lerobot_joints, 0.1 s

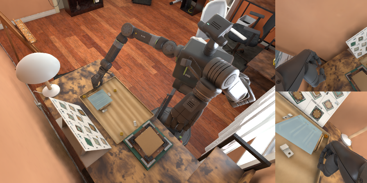R joints 48 92 -94 83 94 -5 6, 325 -632 18, 1 0 -100, 97 -25 1, 0, tips 18 40 107, 19 52 108, 6 44 74, -10 40 66, -21 39 60. L joints 121 -1 -55 33 64 -98 18, 580 34 621, 0 0 -100, -97 25 0, 6, tips 17 -32 106, 18 -62 108, 6 -43 74, -10 -41 66, -22 -39 59. Torso joints 320. Base. Camera 893 35 1145, -53 -27 -81, -56 82 8
{"right_j1.pos": 47.5, "right_j2.pos": 92.1, "right_j3.pos": -94.3, "right_j4.pos": 83.1, "right_j5.pos": 94.4, "right_j6.pos": -5.3, "right_j7.pos": 6.3, "right_grip.pos": 0, "right_thumb_x.pos": 17.6, "right_thumb_y.pos": 40.1, "right_thumb_z.pos": 107.0, "right_index_x.pos": 18.9, "right_index_y.pos": 52.3, "right_index_z.pos": 108.5, "right_middle_x.pos": 6.3, "right_middle_y.pos": 43.6, "right_middle_z.pos": 73.9, "right_ring_x.pos": -9.7, "right_ring_y.pos": 40.5, "right_ring_z.pos": 66.1, "right_little_x.pos": -21.4, "right_little_y.pos": 38.5, "right_little_z.pos": 60.4, "left_j1.pos": 121.0, "left_j2.pos": -0.7, "left_j3.pos": -55.2, "left_j4.pos": 33.0, "left_j5.pos": 64.2, "left_j6.pos": -98.3, "left_j7.pos": 17.7, "left_grip.pos": 6, "left_thumb_x.pos": 17.2, "left_thumb_y.pos": -32.0, "left_thumb_z.pos": 106.1, "left_index_x.pos": 17.7, "left_index_y.pos": -62.1, "left_index_z.pos": 108.4, "left_middle_x.pos": 6.5, "left_middle_y.pos": -43.4, "left_middle_z.pos": 74.3, "left_ring_x.pos": -9.7, "left_ring_y.pos": -40.5, "left_ring_z.pos": 66.3, "left_little_x.pos": -21.7, "left_little_y.pos": -38.7, "left_little_z.pos": 59.3, "t1.pos": 320.5, "forward.pos": 0.0, "left.pos": 0.0, "turn_left.pos": 0.0}

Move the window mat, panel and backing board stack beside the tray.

{"right_j1.pos": 46.7, "right_j2.pos": 90.4, "right_j3.pos": -95.1, "right_j4.pos": 81.1, "right_j5.pos": 98.5, "right_j6.pos": -3.6, "right_j7.pos": 2.6, "right_grip.pos": 0, "right_thumb_x.pos": 17.6, "right_thumb_y.pos": 42.1, "right_thumb_z.pos": 105.0, "right_index_x.pos": 19.9, "right_index_y.pos": 48.3, "right_index_z.pos": 106.5, "right_middle_x.pos": 6.3, "right_middle_y.pos": 43.6, "right_middle_z.pos": 71.9, "right_ring_x.pos": -9.7, "right_ring_y.pos": 40.5, "right_ring_z.pos": 64.1, "right_little_x.pos": -21.4, "right_little_y.pos": 39.5, "right_little_z.pos": 58.4, "left_j1.pos": 120.9, "left_j2.pos": -0.7, "left_j3.pos": -55.2, "left_j4.pos": 33.1, "left_j5.pos": 64.2, "left_j6.pos": -98.3, "left_j7.pos": 17.7, "left_grip.pos": 6, "left_thumb_x.pos": 16.8, "left_thumb_y.pos": -32.0, "left_thumb_z.pos": 106.6, "left_index_x.pos": 17.4, "left_index_y.pos": -61.8, "left_index_z.pos": 108.3, "left_middle_x.pos": 6.5, "left_middle_y.pos": -43.4, "left_middle_z.pos": 74.5, "left_ring_x.pos": -9.7, "left_ring_y.pos": -40.6, "left_ring_z.pos": 66.2, "left_little_x.pos": -21.5, "left_little_y.pos": -38.6, "left_little_z.pos": 59.3, "t1.pos": 320.5, "forward.pos": 0.0, "left.pos": 0.0, "turn_left.pos": 0.0}
